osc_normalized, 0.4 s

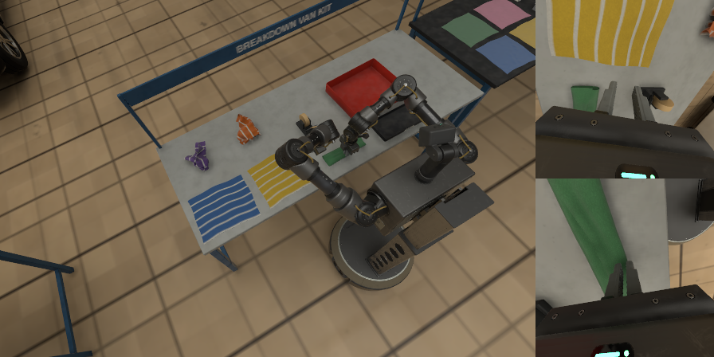R 435 20 39, 0 0 -100, -100 4 0, 8. L 514 207 146, 37 1 -93, 93 1 37, 28. Base. Camera -134 696 1407, 43 -15 -89, -48 -87 -9

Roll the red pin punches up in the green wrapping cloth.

[0.150, -0.007, 0.052, -0.013, -0.007, 0.001, 0.84, 0.000, 0.000, 0.000, 0.000, 0.000, 0.000, 0.49, 0.000, 0.000, 0.000]
